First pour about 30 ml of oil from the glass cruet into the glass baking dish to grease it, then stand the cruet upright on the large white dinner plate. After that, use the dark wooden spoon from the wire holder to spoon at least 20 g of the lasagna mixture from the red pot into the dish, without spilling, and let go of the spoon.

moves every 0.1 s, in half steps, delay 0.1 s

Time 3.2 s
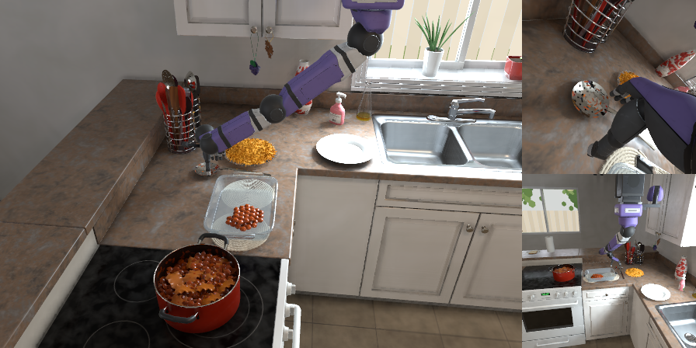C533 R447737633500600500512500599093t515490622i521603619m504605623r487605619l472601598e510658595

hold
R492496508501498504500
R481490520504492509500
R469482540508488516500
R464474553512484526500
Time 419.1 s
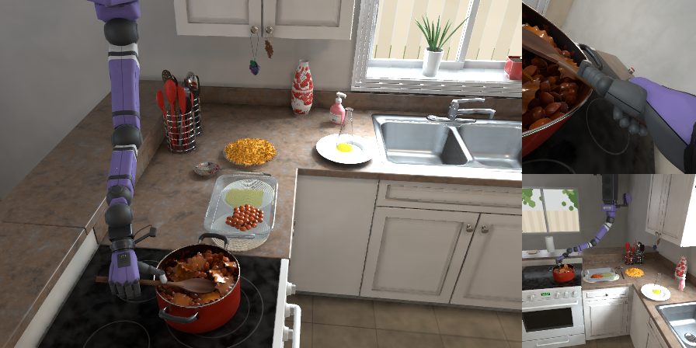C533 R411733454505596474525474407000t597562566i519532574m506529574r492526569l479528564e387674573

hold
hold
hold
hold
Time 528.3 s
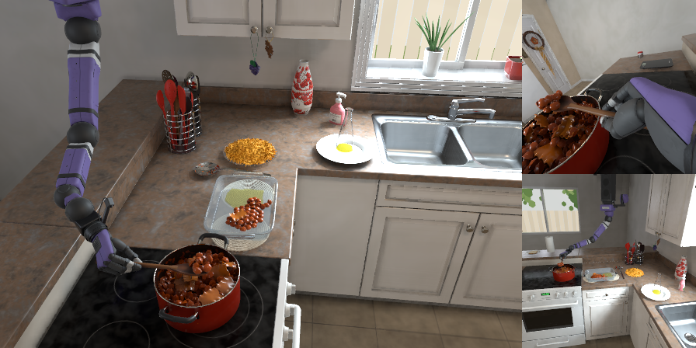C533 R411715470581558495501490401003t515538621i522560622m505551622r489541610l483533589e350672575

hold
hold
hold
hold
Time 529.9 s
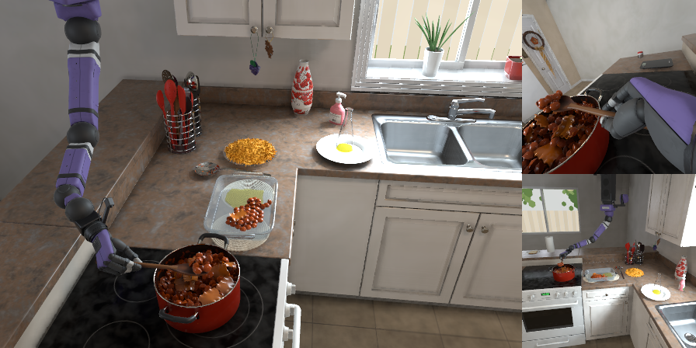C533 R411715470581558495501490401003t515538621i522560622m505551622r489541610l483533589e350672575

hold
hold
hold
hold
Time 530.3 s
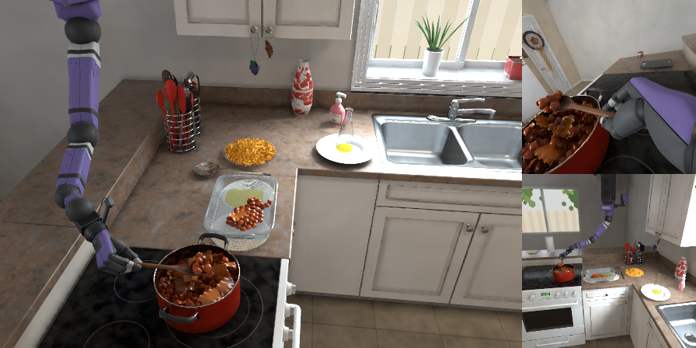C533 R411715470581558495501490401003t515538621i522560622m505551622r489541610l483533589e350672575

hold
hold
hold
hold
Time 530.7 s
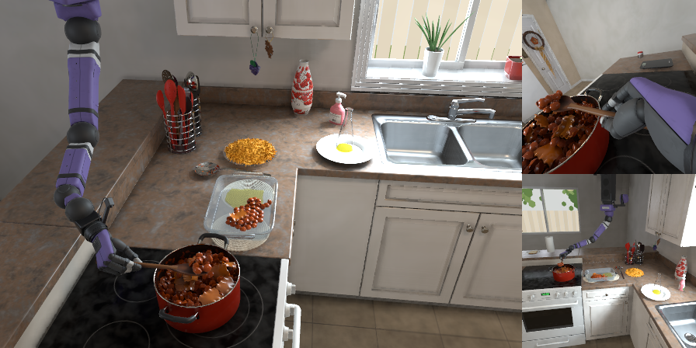C533 R411715470581558495501490401003t515538621i522560622m505551622r489541610l483533589e350672575

hold
hold
R498498510504502499500
R495496521509502496500
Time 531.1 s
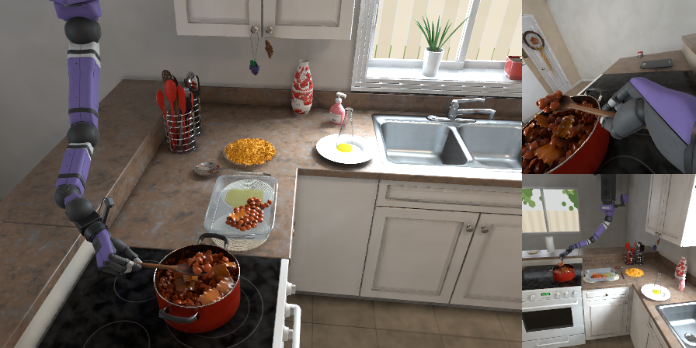C533 R411715470581558495501490401003t515538621i522560622m505551622r489541610l483533589e350672575

R495496530514500495500
R495496528514500495500
R497494530513500497500
R497496536513500497500
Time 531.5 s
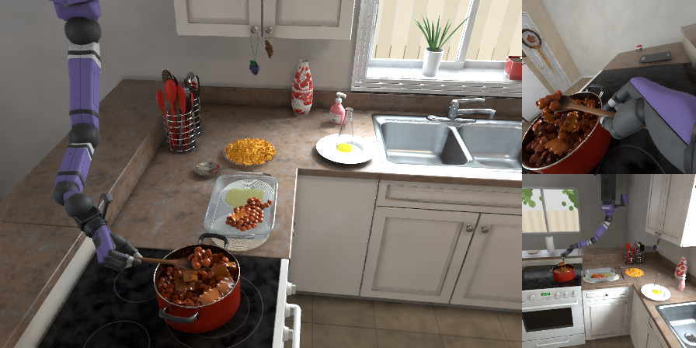C533 R411714474582557498500497400003t515538621i522560622m505551622r489541610l483533589e349676580

R500494543511500497500
R504498550509498496500
R512500561507498498500
R516498562
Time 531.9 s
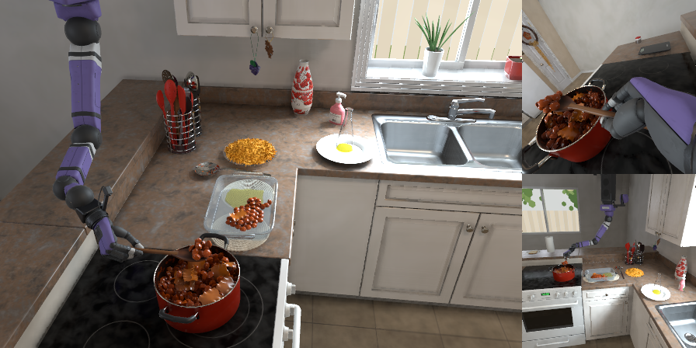C533 R410713483583555503500505400003t515538621i522560622m505551622r489541610l483533589e348680586

R518500566502498499500
R516500566
R517498564
R518500566502498499500
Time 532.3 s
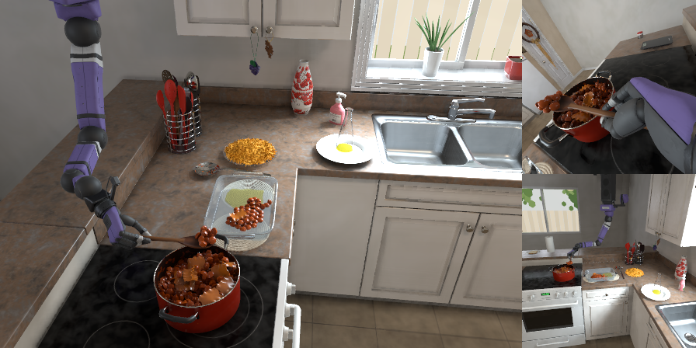C533 R413713496584555504501507400003t515538621i522560622m505551622r489541610l483533589e349687598

R519502565
R519504565
R521506565502498500500
R521508565
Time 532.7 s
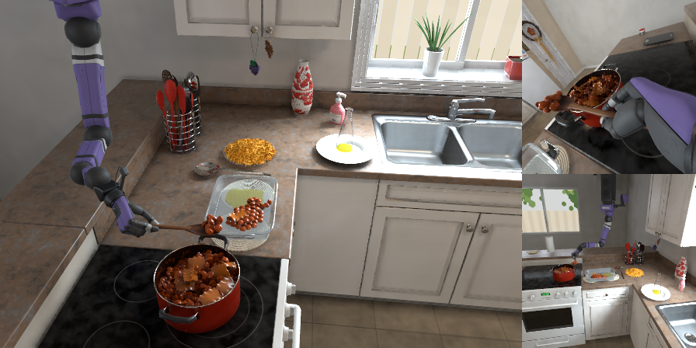C533 R417713509584555506501508400003t515538621i522560622m505551622r489541610l483533589e349691609

R521510563
R523514564500498500500
R524516560
R524518560500498502500
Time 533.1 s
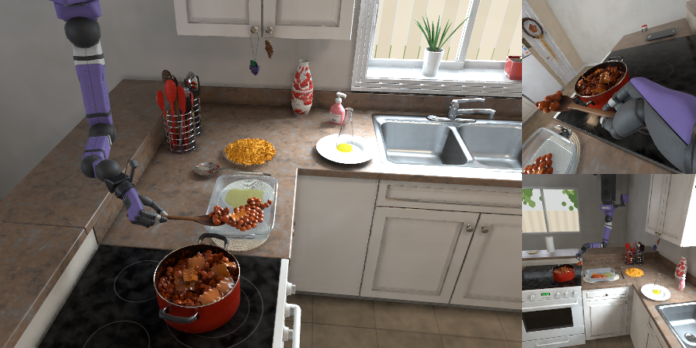C533 R421715521583555507502509400003t515538621i522560622m505551622r489541610l483533589e349694621

R524520560500498502500
R526520560500498502500
R526522560500498502500
R526522560498498501500
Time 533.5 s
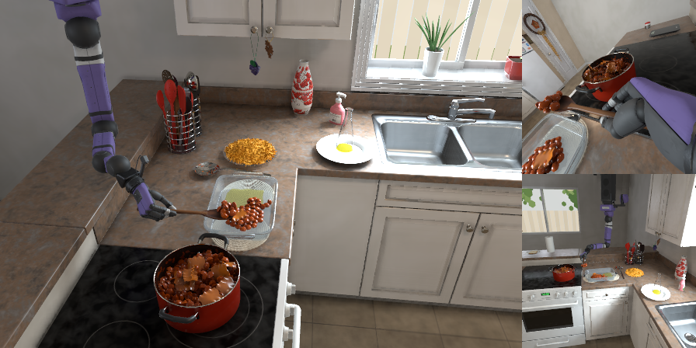C533 R426719535582557508503509400003t515538621i522560622m505551622r489541610l483533589e348695632

R525518558495498503500
R524516560492496506500
R525510556487496511500
R523504549482496516500
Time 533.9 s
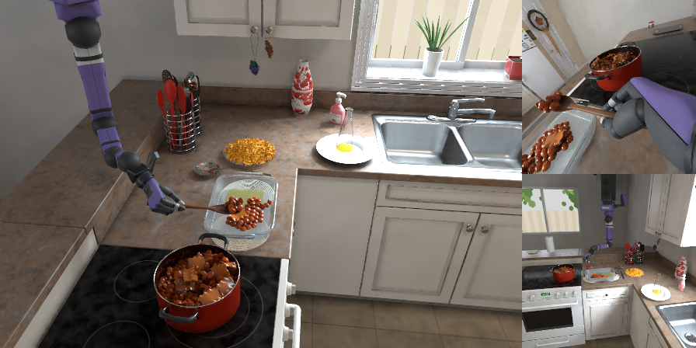C533 R431723547580559508505506400003t515538621i522560622m505551622r489541610l483533589e344695641

R516496537477494517500
R510490525475494518500
R509484515472494520500
R507482512472494520500
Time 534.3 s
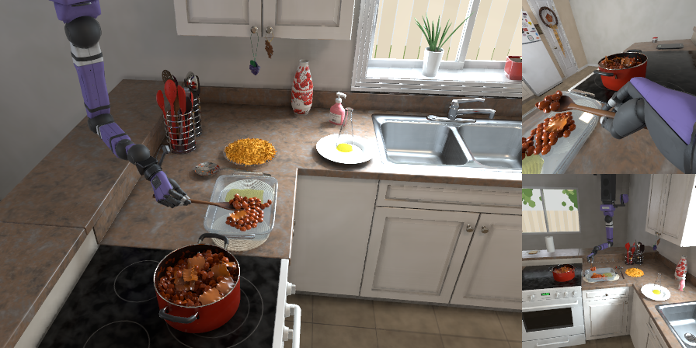C533 R434724555572569501509492401003t515538621i522560622m505551622r489541610l483533589e339695646

R506482510470494519500
R508482510470492519500
R510482509470490519500
R511482507469490517500
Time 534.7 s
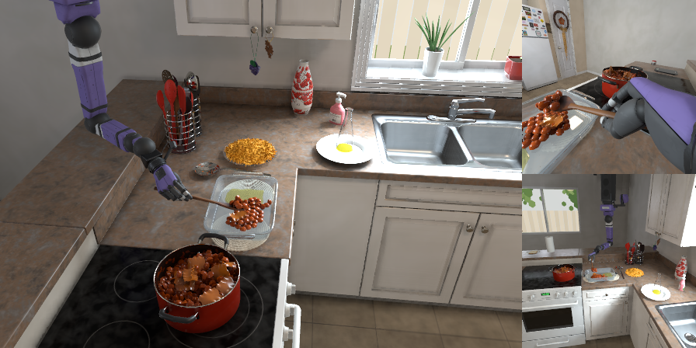C533 R436720557562578489516474405003t515538621i522560622m505551622r489541610l483533589e336694645

R511480507469488517500
R511480505469486517500
R514480503469486517500
R513482505469486517500
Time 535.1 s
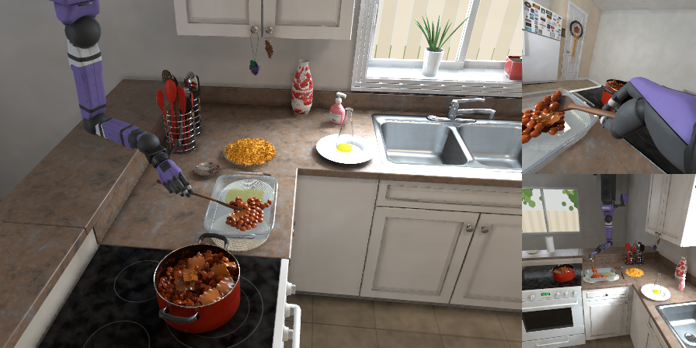C533 R437717558553581477528457414002t515538621i522560622m505550622r489541610l483533589e335694644

R513482505469484517500
R514482503469484517500
R514482503469484515500
R514484503469482515500
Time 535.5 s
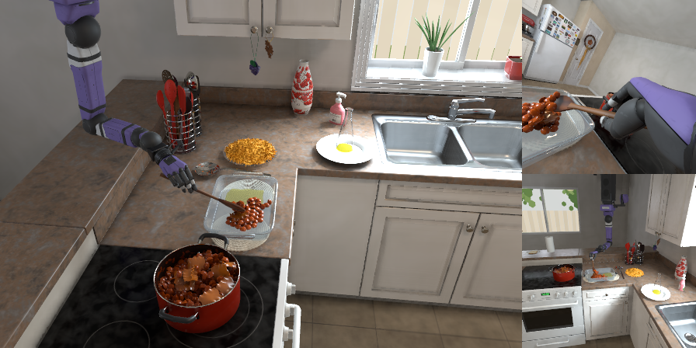C533 R439713558547581465541445427002t515538621i522560622m505550622r489541610l483533589e335694644

R512484503469480515500
R512484501470480513500
R514486501470478513500
R514488503472476514500
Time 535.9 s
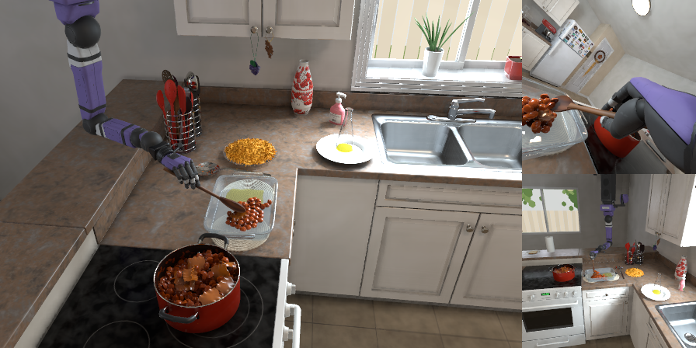C533 R442709558544576452557436449002t515538621i522560622m505550622r489541610l483533589e335694644

R512486501472476514500
R512484501472478512500
R513486499472478512500
R512488501475478510500
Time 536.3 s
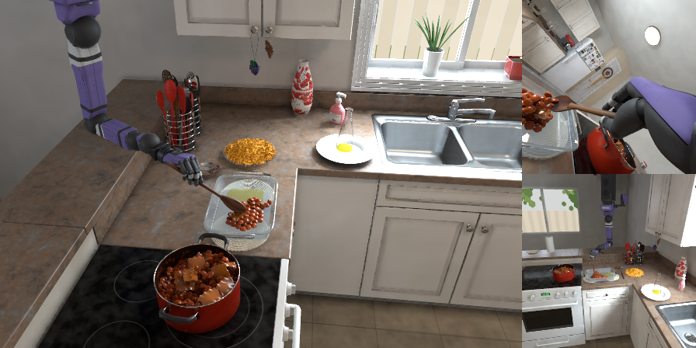C533 R445706558545570444569434472002t515538621i522560622m505550622r489541610l483533589e337694645

R508490500481482510500
R506494500488488507500
R502496499493494502500
hold
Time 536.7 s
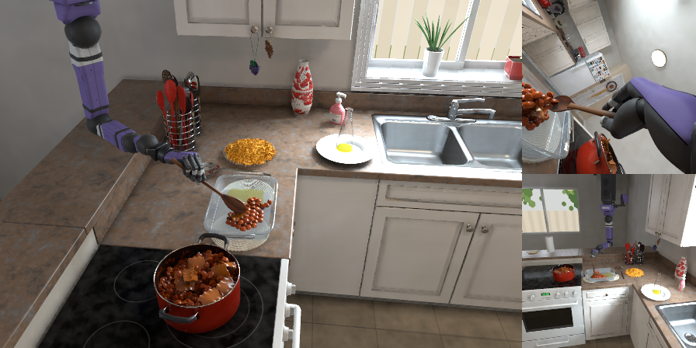C533 R447704558547565440576436491002t515538621i522560622m505550622r489541610l483533589e339695644

hold
hold
hold
hold
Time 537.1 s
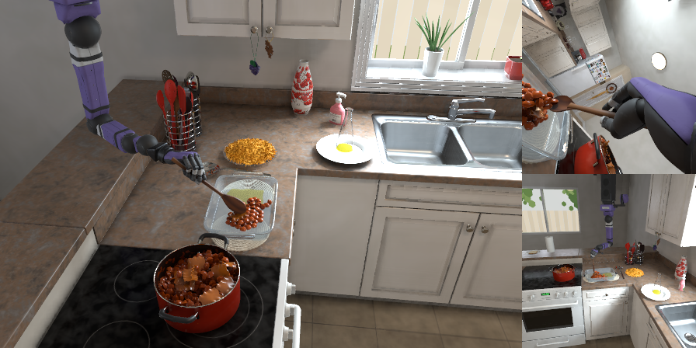C533 R447704558548564440576436492002t515538621i522560622m505550622r489541610l483533589e339695644

hold
hold
hold
hold
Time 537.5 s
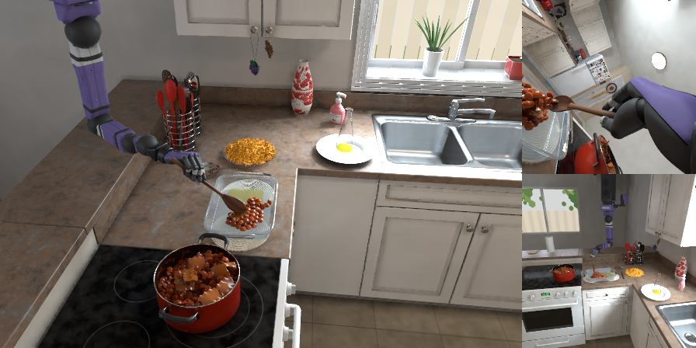C533 R447704558548564440576436492002t515538621i522560622m505550622r489541610l483533589e339695644

hold
hold
hold
hold
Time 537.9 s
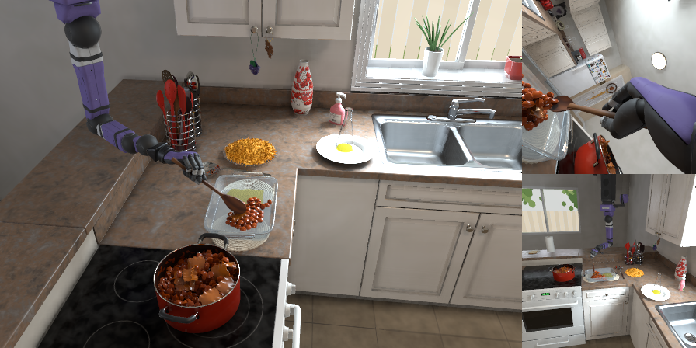C533 R447704558548564440576436492002t515538621i522560622m505550622r489541610l483533589e339695644

hold
R495492495500500502500
R488484491
R483478485
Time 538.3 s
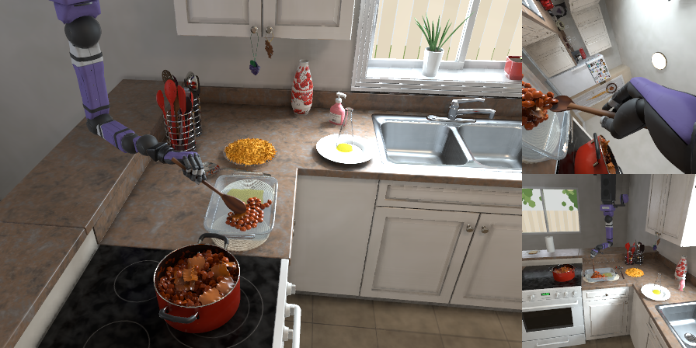C533 R447704558547564440577436492002t515538621i522560622m505550622r489541610l483533589e339695644

R483480487504502501500
R484484488507506498500
R487486493512510495500
R487490495516514492500
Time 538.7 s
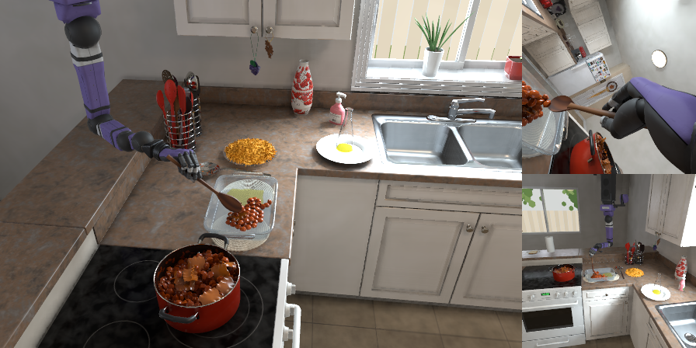C533 R444700555546566440577437490002t515538621i522560622m505550622r489541610l483533589e340695644

R487490495519518490500
R486492497519518490500
R488492497519518490500
R490492498516514492500
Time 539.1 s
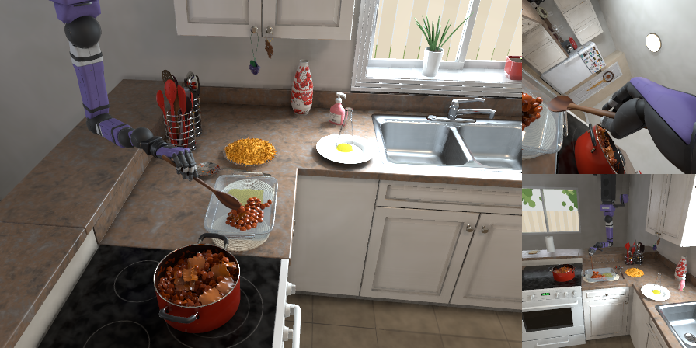C533 R440698554544570444571434473002t515538621i522560622m505550622r489541610l483533589e338694645

R492494498512512495500
hold
R498498500502502499500
hold
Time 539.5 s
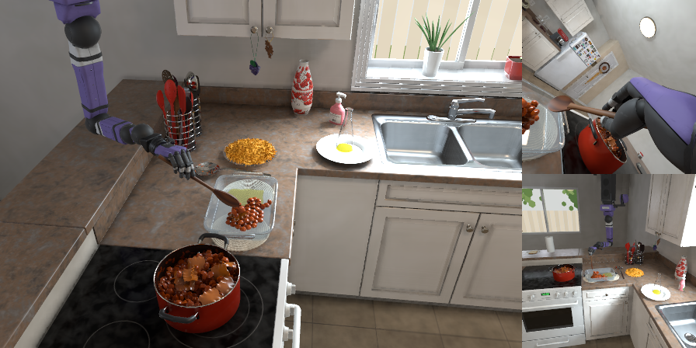C533 R439697554543573447565434462002t515538621i522560622m505550622r489541610l483533589e337694645

hold
hold
hold
hold
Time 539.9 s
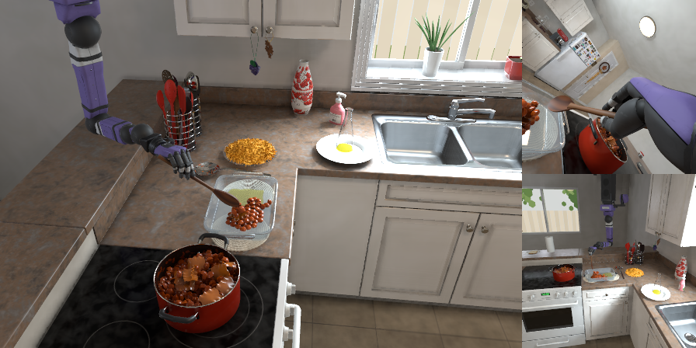C533 R439697554543573447565434462002t515538621i522560622m505550622r489541610l483533589e337694645

hold
hold
hold
hold
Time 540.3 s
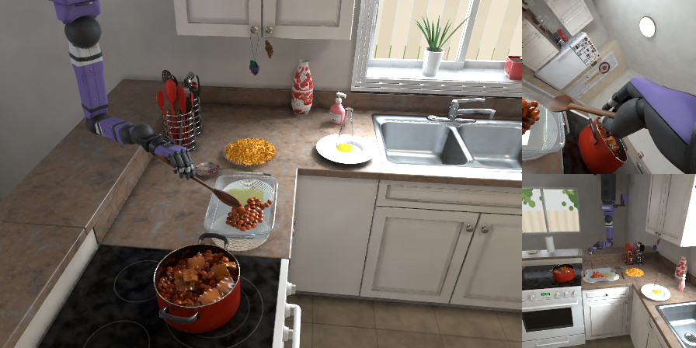C533 R439697554543573447565434462002t515538621i522560622m505550622r489541610l483533589e337694645

hold
hold
hold
hold
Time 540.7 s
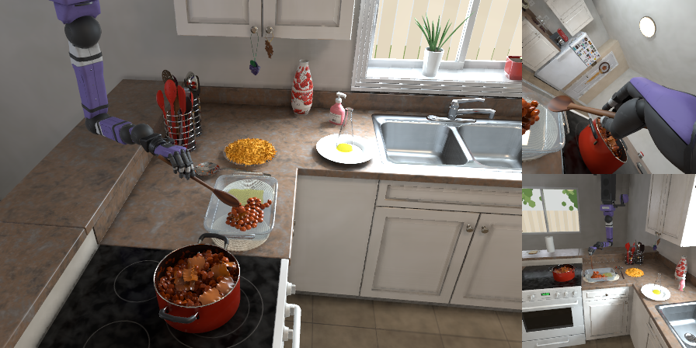C533 R439697554543573447565434462002t515538621i522560622m505550622r489541610l483533589e337694645

hold
hold
hold
hold
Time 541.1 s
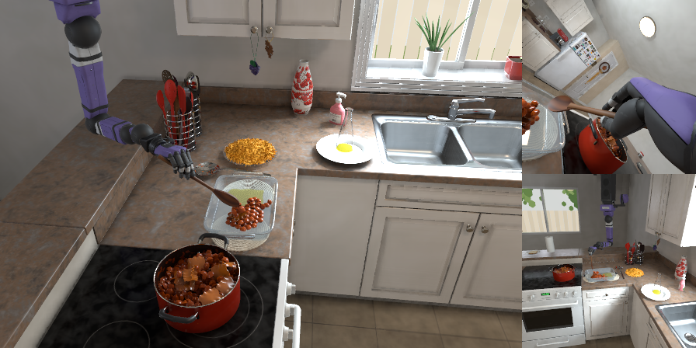C533 R439697554543573447565434462002t515538621i522560622m505550622r489541610l483533589e337694645

hold
hold
hold
hold
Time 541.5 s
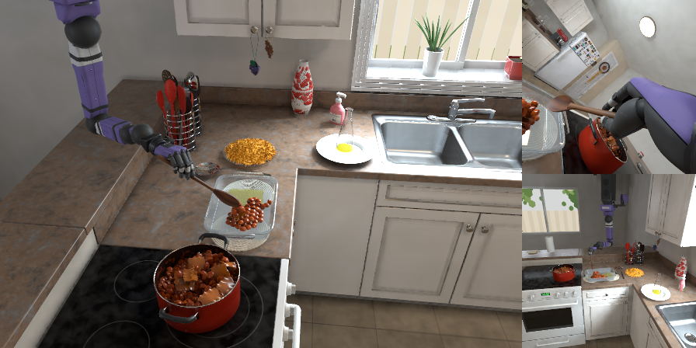C533 R439697554543573447565434462002t515538621i522560622m505550622r489541610l483533589e337694645

hold
hold
hold
hold
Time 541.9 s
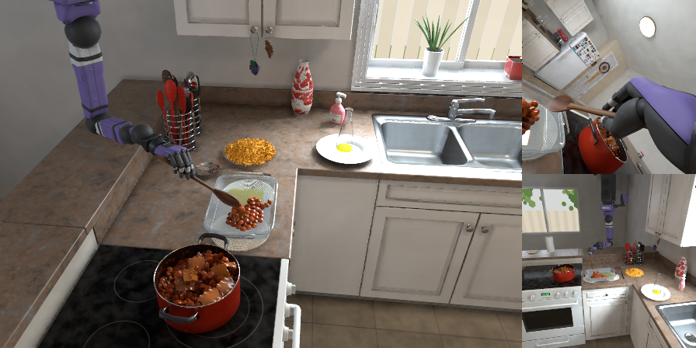C533 R439697554543573447565434462002t515538621i522560622m505550622r489541610l483533589e337694645

hold
hold
hold
hold
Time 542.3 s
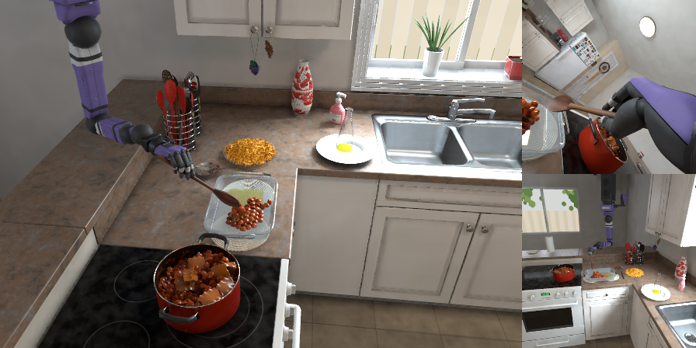C533 R439697554543573447565434462002t515538621i522560622m505550622r489541610l483533589e337694645

hold
hold
hold
hold
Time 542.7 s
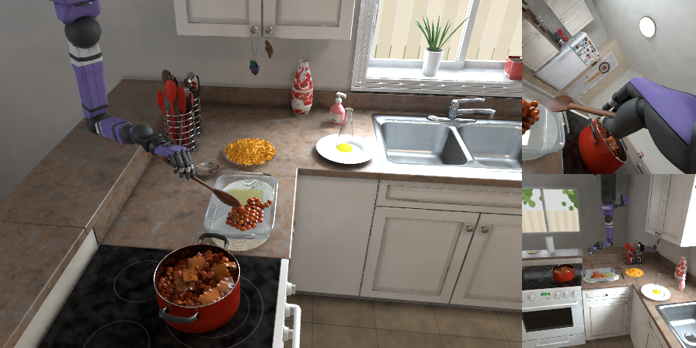C533 R439697554543573447565434462002t515538621i522560622m505550622r489541610l483533589e337694645

hold
hold
R497500495505504497500
R492500492512510493500
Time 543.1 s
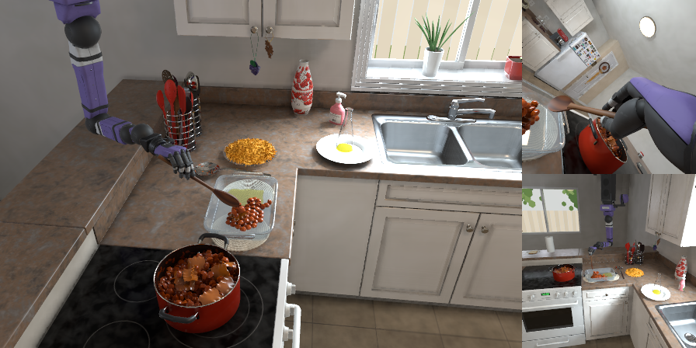C533 R439697554543573447565434462002t515538621i522560622m505550622r489541610l483533589e337694645

R487500486520514486500
R485500484525516484500
R482500481529520483500
R483500479529520483500
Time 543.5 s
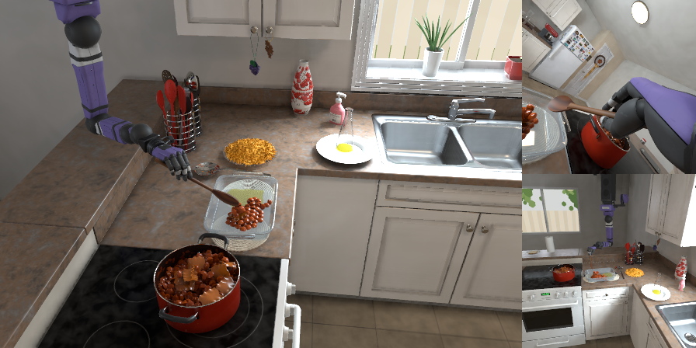C533 R437697552544576452558435451002t515538621i522560622m505550622r489541610l483533589e338694645

R479502476530520481500
R479502470530520481500
R476502463531520483500
R477502453531518483500
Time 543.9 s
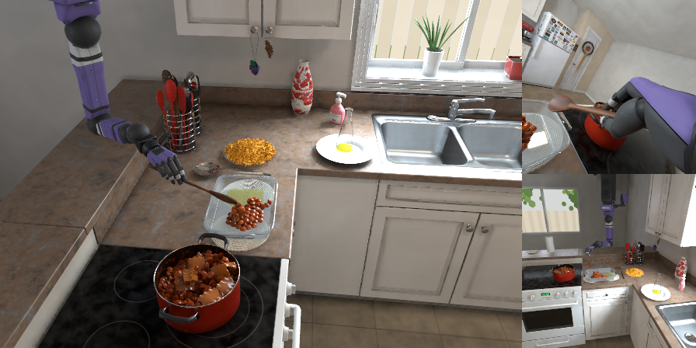C533 R433698547549579463540442429002t515538621i522560622m505550622r489541610l483533589e339695644

R475504442532518481500
R473508435532518481500
R471506427532516481500
R468508420532516481500
